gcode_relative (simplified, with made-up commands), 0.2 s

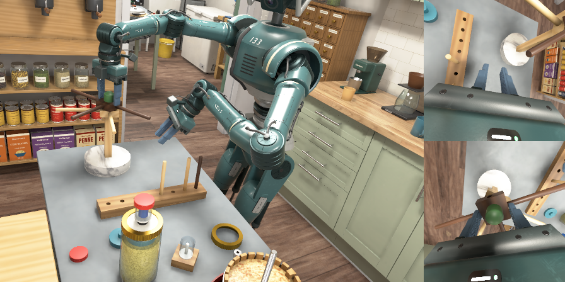R 582 14 1063, -1 0 -100, -65 76 1, 61. L 424 146 991, 56 -11 -82, 13 -96 23, 27. Base. Camera 637 1122 1518, -33 -82 -46, -94 29 16

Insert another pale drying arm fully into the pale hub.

T1 G91 G1 X-0.4 Y0.6 Z-0.1 A-0.1 B0.1 C-4.8 S49.3
T2 G91 G1 X5.9 Y17.5 Z-2.6 A1.2 B7.7 C0.0 S26.7
